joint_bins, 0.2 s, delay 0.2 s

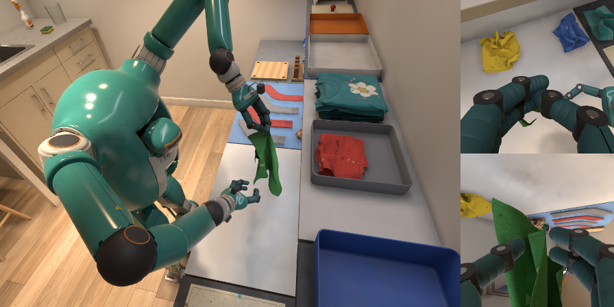R joints 89 58 -115 116 -58 -16 48, 425 -24 145, 33 80 -50, -93 37 0, 24, tips 0 -21 145, 12 20 146, -12 20 146. L joints 139 58 -118 126 -104 41 -10, 460 52 358, 56 -26 -78, -42 -91 0, 0, tips 0 0 143, 12 3 145, -12 -2 146. Torso joints 485. Base. Camera 526 -557 877, -20 67 -71, 97 22 -7

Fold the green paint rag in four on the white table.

134 118 122 124 132 122 132 48 128 128 128 128 128 128 128 128 128 128 128 128 128 128 128 128 0 128 128 128 128 128 128 128 128 128 128 128 128 128
